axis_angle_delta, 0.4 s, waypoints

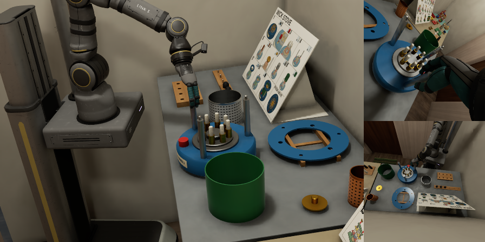R 411 -135 151, 0 1 -100, 27 -96 -1, 24, tips 13 21 104, 21 57 105, 6 58 106. Base. Camera 605 -1354 734, -17 87 -46, 99 13 -10

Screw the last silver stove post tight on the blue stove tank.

position: -0.1 0.0 0.1; rotation: 0.00 -0.01 1.00 48.7; gripper: 2.4; thumb: 0.0 0.0 0.0; index: 0.0 0.0 0.0; middle: 0.0 0.0 0.0
base: 0.0 0.0 0.0
